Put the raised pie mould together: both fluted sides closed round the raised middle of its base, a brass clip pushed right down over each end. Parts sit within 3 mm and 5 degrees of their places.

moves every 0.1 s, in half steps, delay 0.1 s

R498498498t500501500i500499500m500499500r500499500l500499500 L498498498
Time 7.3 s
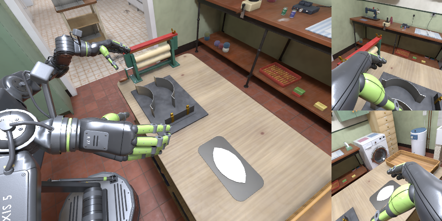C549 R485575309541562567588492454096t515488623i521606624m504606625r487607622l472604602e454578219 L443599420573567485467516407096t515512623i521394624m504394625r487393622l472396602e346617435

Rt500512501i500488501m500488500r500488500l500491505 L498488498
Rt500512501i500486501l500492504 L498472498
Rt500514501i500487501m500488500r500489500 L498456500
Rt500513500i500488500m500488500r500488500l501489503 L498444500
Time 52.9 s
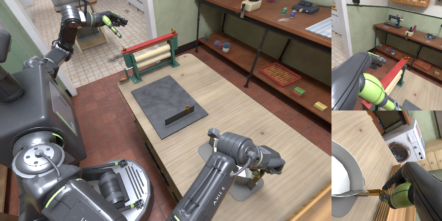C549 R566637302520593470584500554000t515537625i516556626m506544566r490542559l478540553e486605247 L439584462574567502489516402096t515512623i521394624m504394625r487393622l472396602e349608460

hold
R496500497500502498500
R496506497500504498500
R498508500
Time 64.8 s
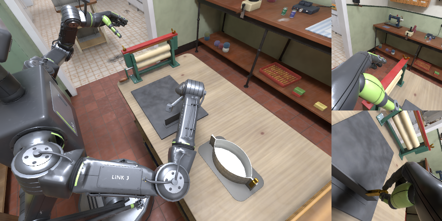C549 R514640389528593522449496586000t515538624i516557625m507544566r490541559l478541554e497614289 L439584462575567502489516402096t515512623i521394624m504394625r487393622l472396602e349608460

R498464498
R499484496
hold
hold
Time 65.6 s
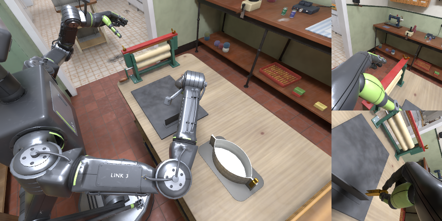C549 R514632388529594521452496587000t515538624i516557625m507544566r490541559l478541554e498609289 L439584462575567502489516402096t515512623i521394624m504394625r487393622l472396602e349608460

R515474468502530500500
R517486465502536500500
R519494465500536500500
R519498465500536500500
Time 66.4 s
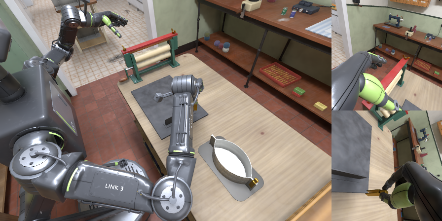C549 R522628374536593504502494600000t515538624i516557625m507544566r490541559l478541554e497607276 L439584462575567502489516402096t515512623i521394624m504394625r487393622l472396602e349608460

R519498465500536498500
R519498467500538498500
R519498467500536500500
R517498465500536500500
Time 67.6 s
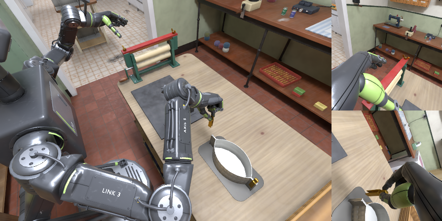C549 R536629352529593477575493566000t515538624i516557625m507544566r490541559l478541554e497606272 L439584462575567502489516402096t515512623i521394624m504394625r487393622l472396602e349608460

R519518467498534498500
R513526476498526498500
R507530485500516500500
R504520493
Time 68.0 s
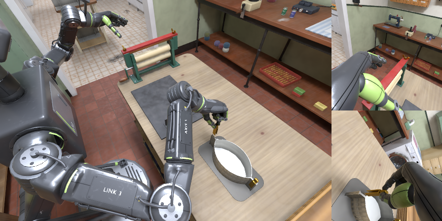C549 R539635346524593471587493549000t515538624i516557625m507544566r490541559l478541554e496609273 L439584462575567502489516402096t515512623i521394624m504394625r487393622l472396602e349608460

hold
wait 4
R498498500
hold
hold
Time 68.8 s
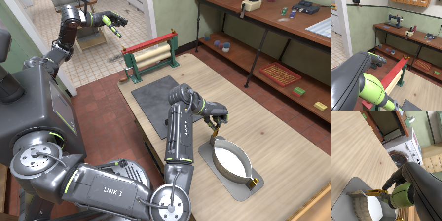C549 R539636347524593471587493550000t515538624i516557625m507544566r490541559l478541554e496609273 L439584462575567502489516402096t515512623i521394624m504394625r487393622l472396602e349608460

hold
R496502499
R494506499498500502500
R496508499
R498508500
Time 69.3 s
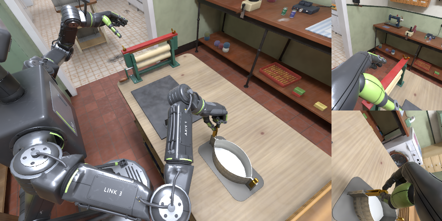C549 R538637347524593471587494550000t515538624i516557625m507544566r490541559l478541554e496610273 L439584462575567502489516402096t515512623i521394624m504394625r487393622l472396602e349608460

R498510498
R498512498
R498514498
R498520498
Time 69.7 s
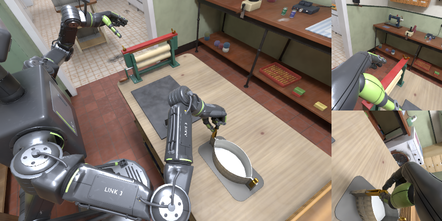C549 R538640347524593470587494550000t515538624i516557625m507544566r490541559l478541554e496611273 L439584462575567502489516402096t515512623i521394624m504394625r487393622l472396602e349608460

R498528498
R498532498e497508495
R500530500
R500524498
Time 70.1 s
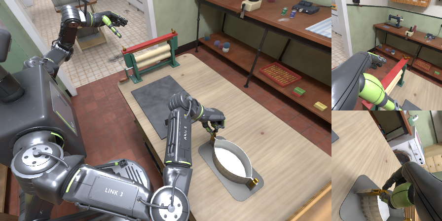C549 R538646347524593470587494550000t515538624i516557625m507544566r490541559l478541554e495613272 L439584462575567502489516402096t515512623i521394624m504394625r487393622l472396602e349608460

R498516500
R498510498
hold
hold
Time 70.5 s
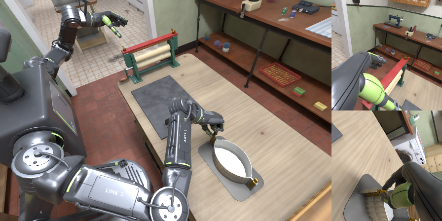C549 R538649347524593471587494550000t515538624i516557625m507544566r490541559l478541554e495614272 L439584462575567502489516402096t515512623i521394624m504394625r487393622l472396602e349608460

hold
Rt500505499i500496499
Rt500502500i500499500
Rt500499500i500501500
Rt500497500i500503500
Rt501495500i500505500
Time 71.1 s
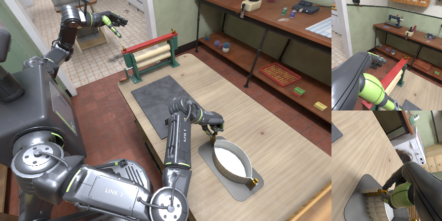C549 R538650347524593470587494550000t515536625i516558626m507544566r490541559l478541554e495614272 L439584462575567502489516402096t515512623i521394624m504394625r487393622l472396602e349608460

Rt500492500i499507500m500500502r500500502l500499502
Rt500494500i499504500m500501504r500498503l500499504
Rt500497500r500498504
Rm499501503r500499503l501499503
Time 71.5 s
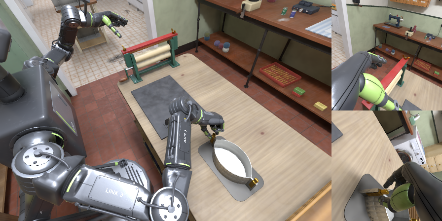C549 R538650347524593470587494550010t515530625i515564626m507545570r490539563l478539558e495614272 L439584462575567502489516402096t515512623i521394624m504394625r487393622l472396602e349608460

Rr500500502l501500502
Rm500500502r500500502
Rm500500502l500500501
Rr500501501
R498494498t500495500i500505500m500500501r500501501
R498478498t500487500i500513500m500499501
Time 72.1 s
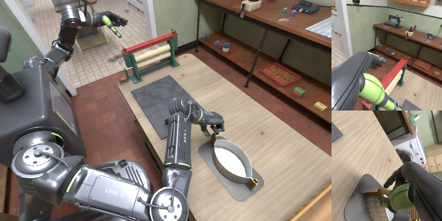C549 R538649347524593470587494550014t515527625i515567626m506545573r490540566l478539560e495614272 L439584462575567502489516402096t515512623i521394624m504394625r487393622l472396602e349608460

R496456497
R487436493m500499501
R476424489i500502500
R459420479
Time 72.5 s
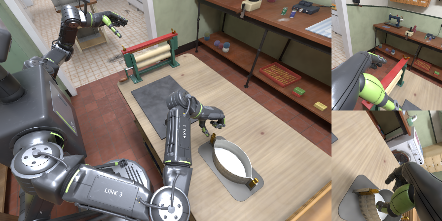C549 R535635345524593471587493550028t515517625i515577626m506543574r490540566l478539560e496610272 L439584462575567502489516402096t515512623i521394624m504394625r487393622l472396602e349608460

R446422473e504462489
R448436473
R459452479
R476474487
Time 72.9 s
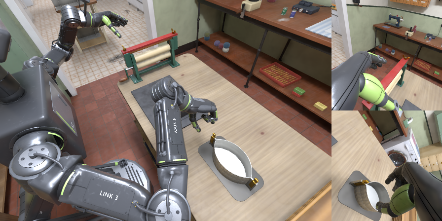C549 R526623341524593471586493550028t515517625i515577626m506543574r490540566l478539560e496604269 L439584462575567502489516402096t515512623i521394624m504394625r487393622l472396602e349608460

hold
hold
hold
hold
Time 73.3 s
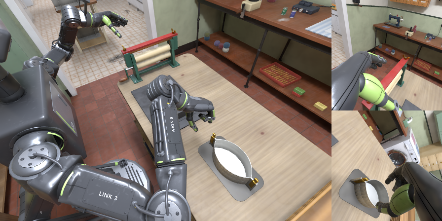C549 R525622340524593470587494550028t515517625i515577626m506543574r490540566l478539560e496603269 L439584462575567502489516402096t515512623i521394624m504394625r487393622l472396602e349608460

hold
hold
hold
hold
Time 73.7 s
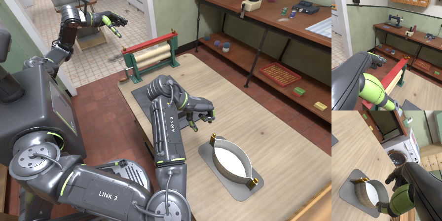C549 R525622340524593470587494550028t515517625i515577626m506543574r490540566l478539560e496603269 L439584462575567502489516402096t515512623i521394624m504394625r487393622l472396602e349608460

hold
hold
hold
hold
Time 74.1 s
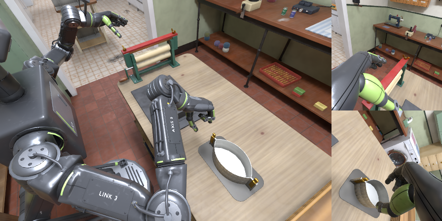C549 R525622340524593470587494550028t515517625i515577626m506543574r490540566l478539560e496603269 L439584462575567502489516402096t515512623i521394624m504394625r487393622l472396602e349608460

done
